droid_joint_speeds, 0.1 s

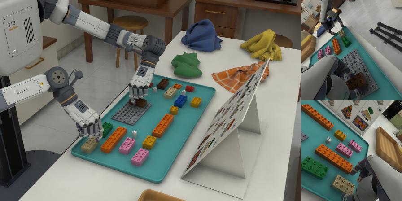R joints 68 54 -78 122 41 -79 72, 522 -191 52, 0 0 -100, 100 -4 0, 30, tips 15 15 125, 15 78 126, 6 44 74, -10 40 66, -22 39 60. L joints 54 31 -49 84 89 -83 -55, 557 105 35, -1 -3 -100, 7 100 -3, 16, tips 17 -25 124, 16 -65 126, 6 -45 63, -10 -43 56, -22 -42 51. Torso joints 599. Camera 1073 -1005 800, -32 78 -53, 92 39 2

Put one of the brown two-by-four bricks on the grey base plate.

[0.00, 0.00, 0.00, -0.01, 0.00, 0.00, 0.00, 0.68, 0.000, 0.000, 0.000, 0.000, 0.000, 0.000, 0.000, 0.000, 0.000, 0.000, 0.000, 0.000, 0.000, 0.000, 0.000, 0.01, -0.01, 0.00, -0.02, 0.00, 0.00, -0.01, 1.00, 0.000, 0.000, 0.000, 0.000, 0.000, 0.000, 0.000, 0.000, 0.000, 0.000, 0.000, 0.000, 0.000, 0.000, 0.000, 0.000]
